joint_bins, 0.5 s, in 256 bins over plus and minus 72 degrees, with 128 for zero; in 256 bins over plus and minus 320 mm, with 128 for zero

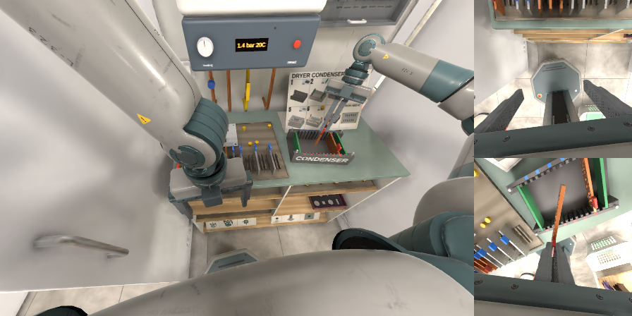R joints 84 70 -79 93 -72 102 -107, 513 -466 205, -23 26 -94, -73 -68 0, 6. L joints 147 -5 -122 142 -61 29 -68, 280 -3 233, 0 0 -100, 0 -100 0, 128. Torso joints 757. Camera 127 -20 634, 59 -13 -80, -22 -97 0

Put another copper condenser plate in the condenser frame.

125 127 127 114 114 137 74 0 128 128 128 128 128 128 128 255 128
